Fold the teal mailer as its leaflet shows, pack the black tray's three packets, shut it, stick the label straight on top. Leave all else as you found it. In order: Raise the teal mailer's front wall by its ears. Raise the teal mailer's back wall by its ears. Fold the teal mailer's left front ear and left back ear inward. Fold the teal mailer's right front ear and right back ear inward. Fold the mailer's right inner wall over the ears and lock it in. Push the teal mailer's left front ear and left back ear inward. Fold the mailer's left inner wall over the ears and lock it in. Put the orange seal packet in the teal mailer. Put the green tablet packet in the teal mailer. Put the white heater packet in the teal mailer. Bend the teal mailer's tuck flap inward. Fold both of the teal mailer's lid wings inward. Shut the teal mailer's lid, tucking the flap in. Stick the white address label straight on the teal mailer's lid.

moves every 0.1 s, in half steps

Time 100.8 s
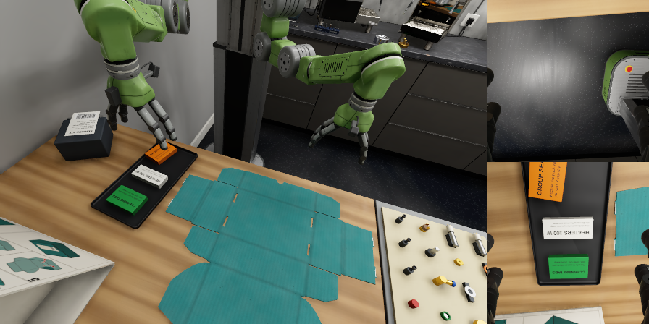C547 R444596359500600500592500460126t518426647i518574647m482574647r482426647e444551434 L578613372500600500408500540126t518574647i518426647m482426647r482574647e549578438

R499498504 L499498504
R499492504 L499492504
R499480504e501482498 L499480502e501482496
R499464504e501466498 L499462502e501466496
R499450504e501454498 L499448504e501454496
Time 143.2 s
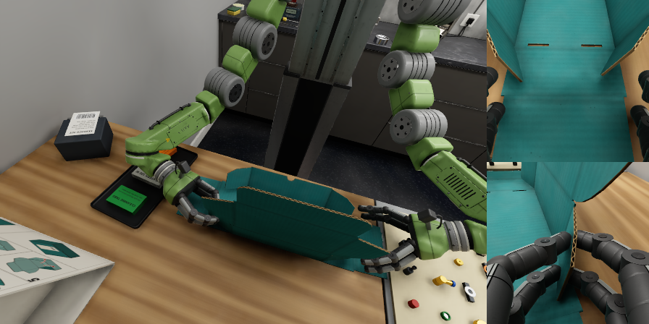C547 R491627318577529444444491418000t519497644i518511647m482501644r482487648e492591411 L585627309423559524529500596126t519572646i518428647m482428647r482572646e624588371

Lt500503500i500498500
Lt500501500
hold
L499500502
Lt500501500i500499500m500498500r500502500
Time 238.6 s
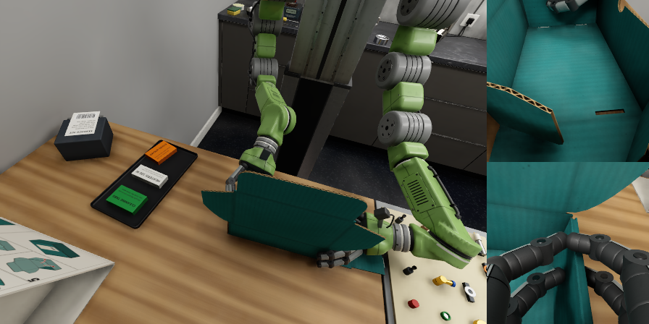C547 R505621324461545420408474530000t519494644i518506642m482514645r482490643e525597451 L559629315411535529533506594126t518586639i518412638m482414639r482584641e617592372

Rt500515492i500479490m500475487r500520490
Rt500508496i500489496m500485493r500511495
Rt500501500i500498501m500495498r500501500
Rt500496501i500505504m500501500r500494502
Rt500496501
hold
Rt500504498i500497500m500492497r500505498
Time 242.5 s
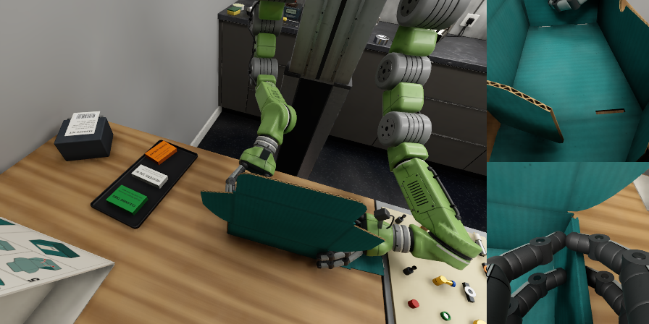C547 R505621324461547421408474530000t519492645i518506643m482515645r482492642e525596451 L558630315411535529533506594126t518586639i518412638m482414639r482584641e617592372

R496498505
R496496505
hold
Rr500511494
Lr500500499
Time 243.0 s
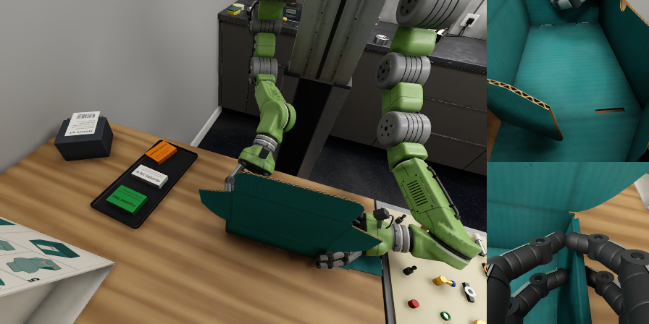C547 R505620325461548421408474530000t519492646i518505643m482515645r482493642e525596451 L558629315411535529533506594126t518586639i518412638m482414639r482584641e617592372

Rr500510495
R499498502499500497500
R499496504492500493500 L499500504500500500500
R501496504485498487500 L497498503
R501496504482498484500 L494498505503498499500r500499501
R501496504482498484500 L494498505
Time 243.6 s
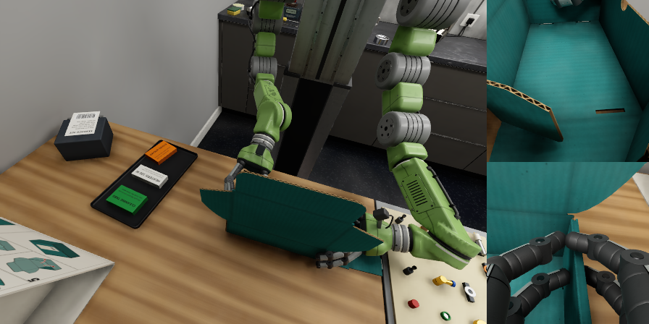C547 R505619325465543417406484531000t519492646i518506644m482516646r482495641e525597455 L558629315411535529533505594126t518587639i518412638m482414639r482584640e617592373

R501498504488498490500 L494498505
Ri500501501 L495498503500500500500t500499500r500499500
Lr500499500
hold
hold
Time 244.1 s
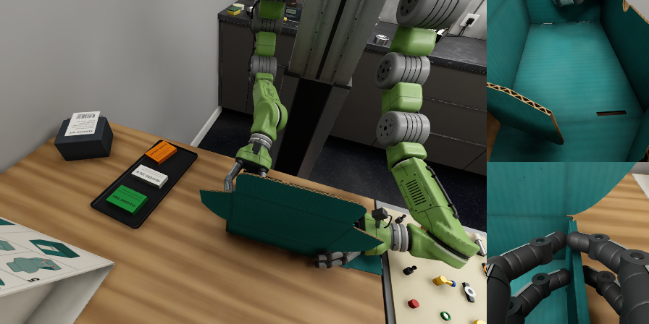C547 R505619325468540414405489531000t519492646i518507644m482516646r482495641e525597456 L557629315411535529533504594126t518588638i518412638m482414639r482585640e617592373

R502504501504500499500 Lt500497502i500503502m500502501r500498502
R502508501508500500500 Lt500496502i500504502m500503501r500496502
R502510501510502501500 Lt500495503m500503502
R502514501512502502500 Lt500497502i500503502m500501501r500497502
R502522501511500504500 Lr500498501
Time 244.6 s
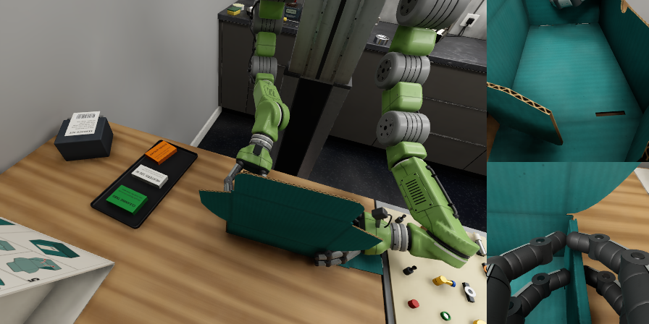C547 R505620325466545417406486531000t519492646i518506644m482516646r482496641e525596454 L557629315411535529533504594126t518586639i518412638m482416640r482584640e617592373

R502528501510500503500 Li500502501m500499499
R499534502 Lt501499501r500499500
R497538503 Lm500498499
R497538503 Lr500501500
Lt500499500
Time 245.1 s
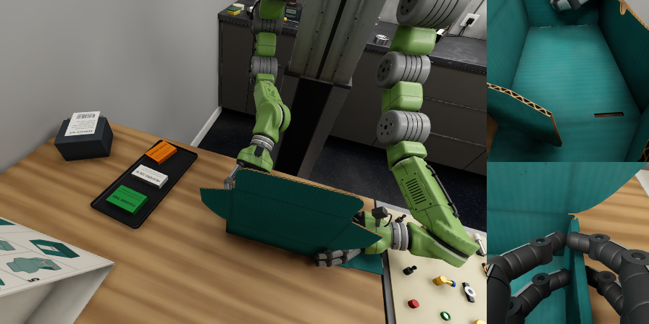C547 R505621325466544417406484531000t519492645i518506643m482517645r482496641e525597453 L557629316411535529533504594126t519586639i518412638m482414639r482584640e617592372

Lr500500501
hold
Li500501501r500499500
hold
hold
R499528504 L499500497
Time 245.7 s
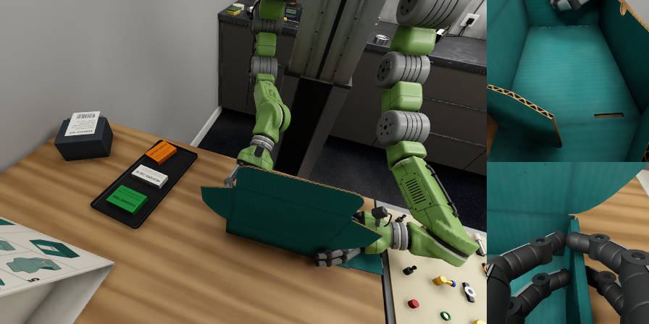C547 R505621325466544417406484531000t519492645i518506643m482517645r482496641e525597453 L557629316411535529532504594126t518586639i518413638m482414639r482584640e617592373

R499518502
R497510501 L496500499
R495506503 L492498500
R484504505 L482498503
R473504506 L471498506
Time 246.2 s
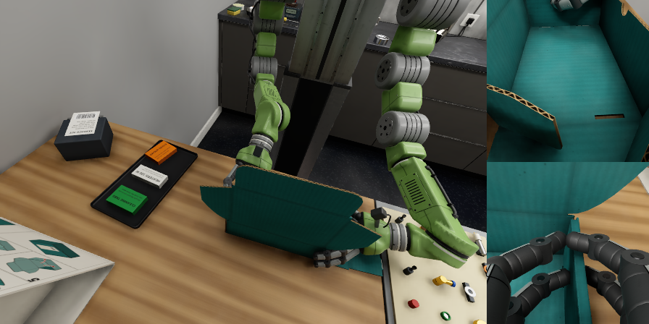C547 R504621325466547418406484530000t519492646i518506644m482516645r482495641e525596453 L556629315411535529533504594126t518587639i518413638m482414639r482585640e616592373

R465506510 L464500510
R461506511 L462498509
R465506512 L464498510
R472506510503502499500 L471500506500500500500
R484506505 L482500503
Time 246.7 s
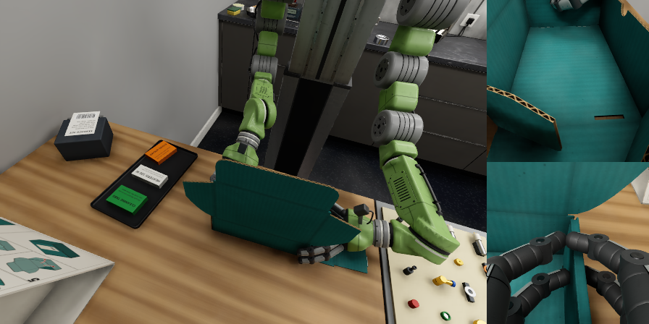C547 R495621327466547419406485531000t519492646i518506644m482516645r482495641e526596454 L547629317411535530533504594126t518586639i518413638m482414639r482585640e613593374

hold
hold
hold
R498500499t500501500i500501501m500494498r500504498 L521496500504494495500t500494503i500508504m500508503r500490504
R499496496504500499500t500501500i500499500m500499500r500501500 L540494498505488489500m500508504r500490505
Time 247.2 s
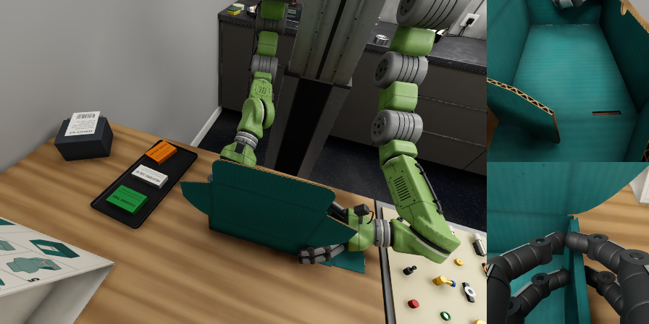C547 R494620326466548419406485531000t519492646i518505644m482516645r482495641e526596454 L549629317411537528530502595126t518584640i518416640m482418641r482580642e613593374

R499494497512498495500t500499500i500501500m500501500r500499500 L550498495501490484500t500495503i500509505m500508504
R502494501520496489500t500498500i500502500m500502500r500498500 L547502491496498478500t500496502i500509504m500506503r500493503
R507504504528498484500t500497500i500503500m500502500r500498500e495488463 L541502490492500470500t500493504i500511505m500509504r500490504
R513514506533502483500t500497500i500504500m500502500r500497500e493490454 L536502490490500465500t500489505i500514505m500513505r500487505
R512522508530504484500t500489500i500514502m500509500r500488503 L525500495491500470500t500501501i500510502m500510502r500493501e495498503
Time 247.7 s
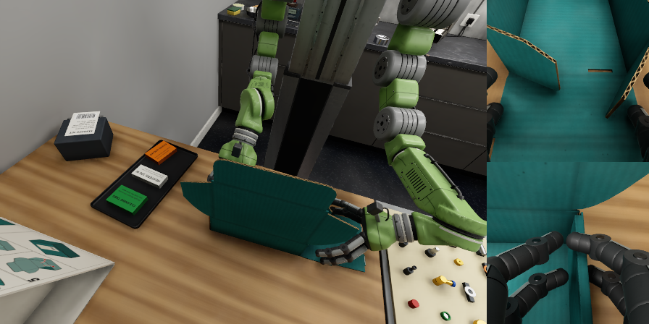C547 R496620326472566430405489528003t519488646i518507643m482523647r482492642e525593446 L561630314422559522527500596125t518573646i518432647m482431647r482566648e616592377

R499500502498500499500t500483500i500525503m500515499r500480504 L497498501499500502500t500499501i500511500m500512500r500491499e501500498
Rt500480500i500534503m500520498r500475504 Lt500495500i500509499m500509499r500493498
Rt500484500i500537502m500521498r500480502 Lt500487501i500504500m500504500r500498499
R497500501500500500500i500530500m500517498r500489501 L499498502500500500500t500486501i500502500m500502500r500498500
Ri500511500m500505500 Lt500492502i500509501m500509501r500491501
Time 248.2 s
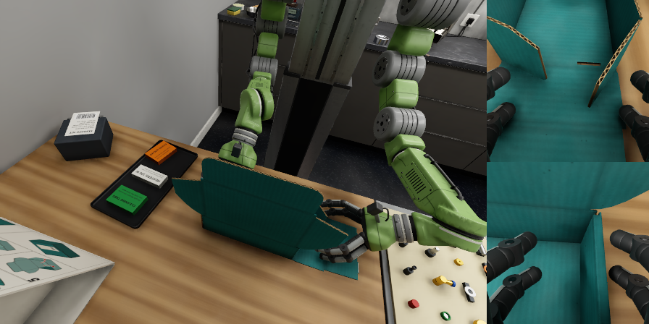C547 R495620326472564428404489527064t519465646i518545646m482548645r482466646e525594446 L560630314420556523527500596107t518564647i518441647m482441647r482559647e616592377

Ri500493501m500494502r500498501 Lt500488503i500526501m500526501r500474501
Ri500487502m500489502 Lt500477501i500539497m500539497r500461497
Ri500489501m500490501r500499500 Lt500500498i500492499m500492499r500508499
R501504504503500499500m500492500 L501500503499500496500t500507497
R508530509529504488500 L506500502491500468500t500512498
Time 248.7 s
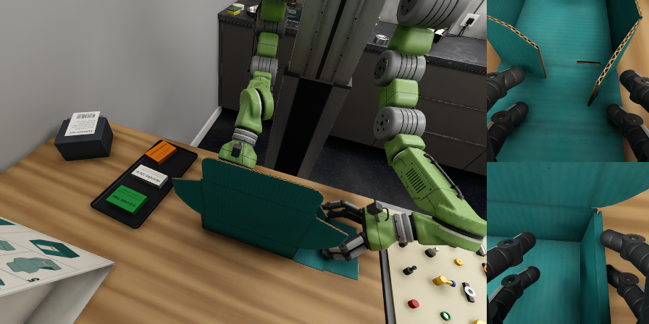C547 R495620326472564429404489527056t519464646i518537647m482539646r482464647e525594446 L560630314421556523527500596085t518554647i518453648m482453648r482547648e616592377

R515556511556506475500 L508498500483502440500m500488499
R515560511553504479500 L504498499486500452500
R506530502526502489500 L499498497494500479500
R501520503509502497500 L497498501
R500520506 L496498505
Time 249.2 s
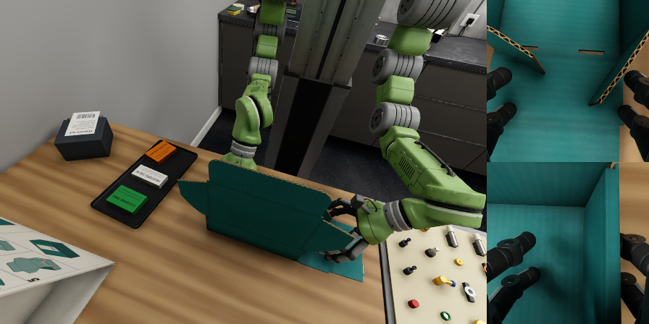C547 R498631328480586453404493528056t519464646i518537647m482536646r482465645e523589433 L561630314441579517528500596099t518558647i518442647m482442647r482558647e612590378

R500522506 L492498506
Rr500498502 L489500503
R498520506504498501500 L487500502
Ri500497500r500497503 L484498505
Rr500496503 L479498506
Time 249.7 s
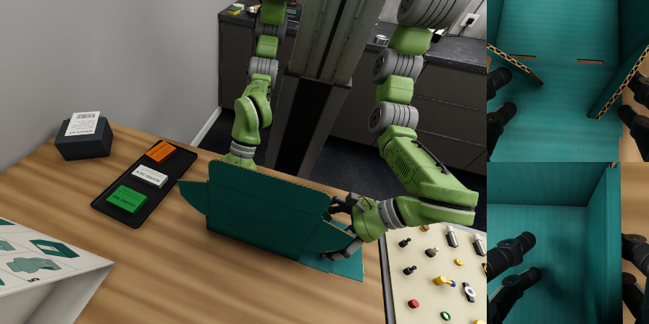C547 R498631328481586453404495528057t519464646i518538647m482536646r482466645e522589432 L558630315441579517528500596099t518558647i518442647m482442647r482558647e611590379

L474498509
Ri500497500r500495503 L468500509
L461500511
Ri500496499r500494503 L454500513
Ri500494499r500491503 L445500514t502496501
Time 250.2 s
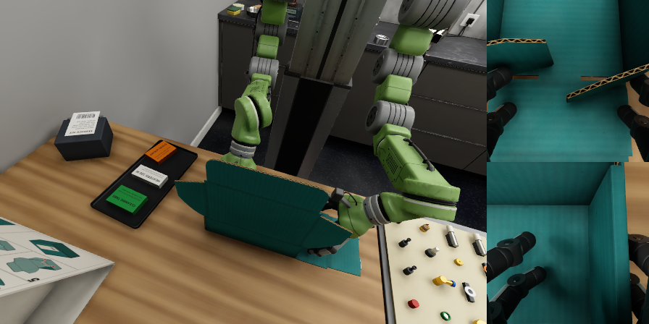C547 R498631328481586453404494528061t519464646i518541647m482540647r482471646e522589432 L552630317442579518529500596104t516563645i518443647m482442647r482558647e608590379

Rm500495500r500488503 L443500514
Ri500489499m500492500r500485503 L443500514t503490502i500498500
Ri500488499m500490500r500484503 L454500513t504486503
Ri500486498m500488500r500482502 Lt505481504i500496500
Ri500485498m500487500r500481502 Lt507478505i500495499
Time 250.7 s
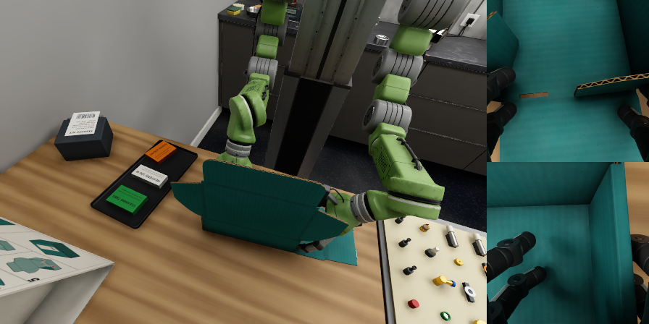C547 R496631328483587453403495525062t519464646i518542647m482543646r482471646e522589432 L545630319443579521534500594110t513571643i518445647m482442647r482558647e605589378

Ri500484498m500485500r500480502 Lt508476505i500494499
Ri500483498m500484500r500479502 Lt508473505
Ri500482498m500484500r500478502 Lt509471504i500494499
Rm500483500r500477502 Lt509469504
Ri500481497m500482499r500476501 Lt509468503i500494498
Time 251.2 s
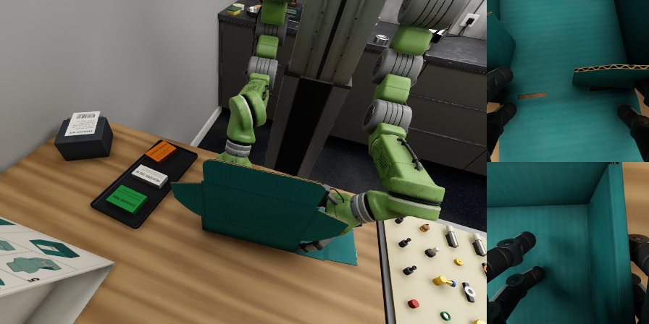C547 R496631328482587453403494525060t519464646i518541647m482541647r482469646e522589432 L545630319443579522535500594109t514568645i518443647m482442647r482558647e605589378

Ri500481497m500481499r500475502 Lt509467502
Ri500480496r500475501 L479500500t505486503i500503499m500505500r500494500
Ri500479496m500480498r500475501 L493498496t504491502i500509500m500510500r500489500
Rm500480498r500474501 L507498492t503492502i500512500m500511500r500488500
Ri500480496m500480498 L519498491t503491502i500512500m500511500r500488500
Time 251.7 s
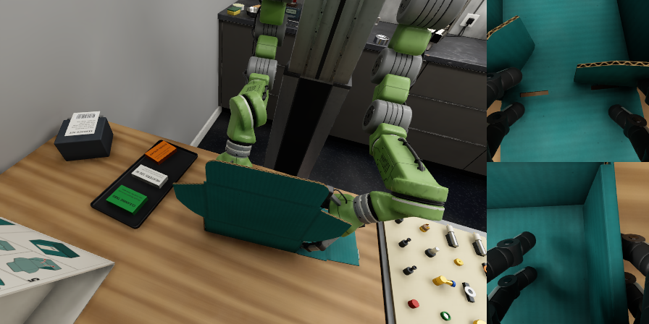C547 R496630328482587453404495527055t519464646i518535647m482536647r482459646e522589432 L547630318442579520533500594100t516569645i518453647m482451647r482547647e606589378

R515522505m500482497 L525498493i500512500m500511500r500488500
Ri500484496r500485501 L525498493i500512500m500512500r500488500
Ri500487497m500487497r500490502 L516498495i500512500m500512500r500488500
Ri500490497m500491497r500495501 L503498499i500510500m500512500r500489500
Ri500493498m500493498r500498502 L484498503i500505500m500505500r500495500
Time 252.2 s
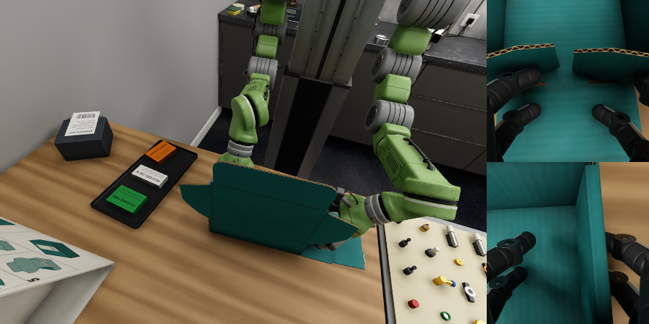C547 R497630328482586453404496528048t519464646i518528646m482529647r482451647e522589432 L552630317442579518530500596082t517566645i518468647m482466647r482532647e609590380

Ri500495498m500495498r500501502 L466498508i500504500m500505500r500496500
Ri500496498m500495498r500503502 L450500514t502481501i500507498m500507498r500493498
Ri500495499m500494498r500503502 L441500515t503468502i500521494m500521494r500479494
Ri500492499m500491498r500501502 L471494506t504455501i500531488m500532488r500469488e494510506
Rr500500502e506504508 L528486486t505454501i500528488m500528488r500472488e516506503
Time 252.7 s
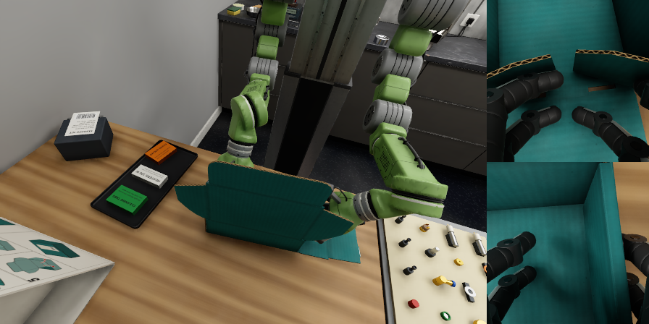C547 R497630328483586452404496527058t519464646i518538647m482539647r482460647e522589432 L548630320443579521533500594050t514560645i518494639m482492640r482507639e606590379

Rm500486498r500500501 L573478468506476500500t505457500i500516493m500516493r500484493e532500497
Ri500487498m500486498r500501501 L595472465518460495500i500504499m500508497r500492497
Ri500488498r500505501 L591476472531446489500t502512501i500469512m500478508r500523508
Rm500492498r500507501 L555488486524460489500t501502503
Rr500508500 L518496495512482495500t500499501
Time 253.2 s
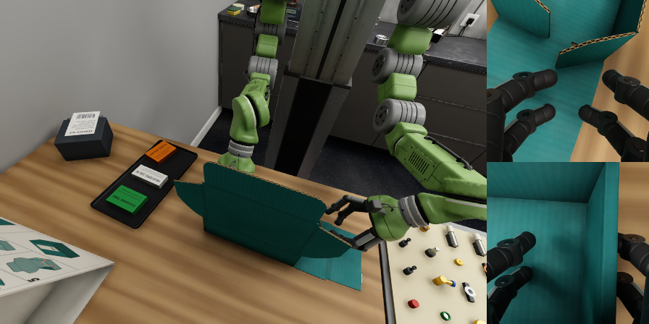C547 R497630328482586452404496529056t519464646i518536646m482533646r482457647e522588432 L566625313441579516505483598039t518538647i518483644m482481645r482519645e613587378

Rm500493498r500510500 L502500501
Rm500493499r500511500 Lt500496499
R500500500500500500500m500494499r500512500 Lt500499500
Rr500514500
Rm500498500r500511500
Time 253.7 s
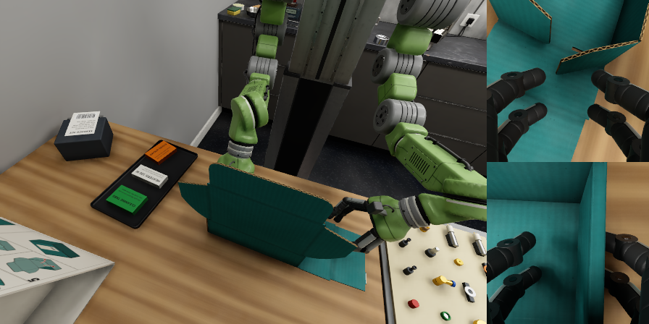C547 R497631327483586453404497529049t519464646i518529645m482528645r482467647e522588432 L566625313441579516503482598040t518528646i518472647m482472647r482528646e613587378

Ri500499500m500505501r500502500
Ri500501501m500507502r500499500
Ri500502501m500506501r500498500
R501504504i500503501r500497500 L511496499514480496500
R501510504501498504500i500505501m500502500 L525490493533454489500
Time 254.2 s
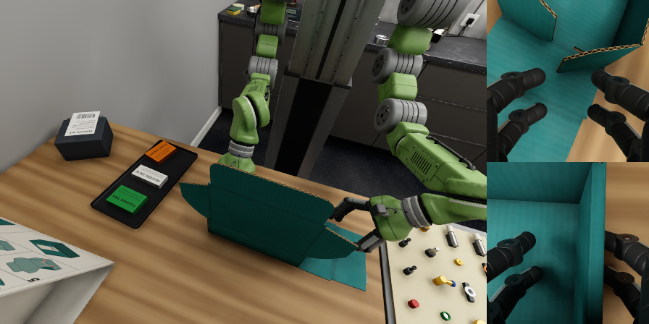C547 R498630327482586452404496529051t519464646i518531646m482535647r482467646e522588433 L568624312442579516492475597040t518528646i518472647m482472647r482528646e614586378

R502514507502498507500r500497500 L534486492545438485500
R501520509504498508500i500504500r500496500 L536488492547432483500
R501522511 L538488491549428484500
R501522511r500495502 L539486489552424483500
Rr500494502 L536500490552428483500
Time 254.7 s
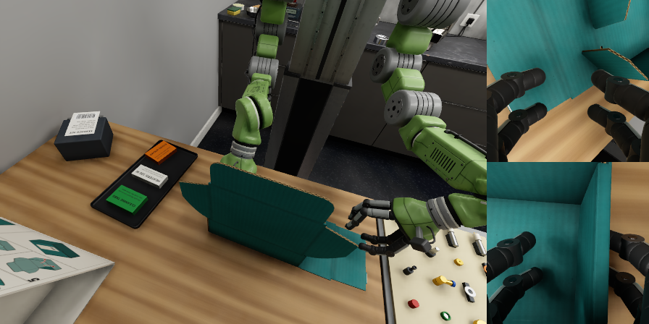C547 R498631327480585452404494528055t519464646i518536647m482536647r482468645e522589433 L578621309443581515435445552040t518528646i518472647m482472647r482528646e617579377

Rr500493503 L531520493547434483500e510488488
Rr500492503 L521522494531456489500e506500494
L509510499513482493500e501502496
Rr500491503 L500500500
Rr500490503
